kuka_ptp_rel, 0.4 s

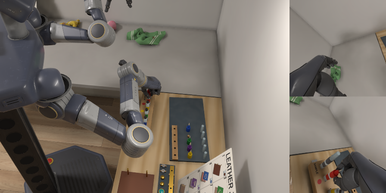R joints 38 71 -88 110 40 -80 62, 487 -87 110, 0 0 -100, 99 15 0, 0, tips 12 37 123, 16 57 125, 6 45 70, -10 42 62, -22 41 56. L joints -32 100 49 98 -70 -113 -56, 478 262 382, 0 0 -100, -100 0 0, 96, tips 15 12 123, 21 -106 124, 4 -106 125, -13 -107 122, -28 -104 102. Torso joints 508. Base. Camera 97 -908 1041, 28 63 -72, 91 -40 0

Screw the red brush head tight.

R: PTP_REL {A1 0.11, A2 -0.03, A3 -0.01, A4 -0.02, A5 0.03, A6 0.09, A7 -0.09}
R: GRIP(12.0)
R: SET_thumb({thumb_x -0.1, thumb_y -18.3, thumb_z 3.8})
R: SET_index({index_x -4.2, index_y 17.4, index_z 4.4})
L: PTP_REL {A1 -0.09, A2 -0.04, A3 -0.04, A4 -0.04, A5 -0.01, A6 0.03, A7 0.11}
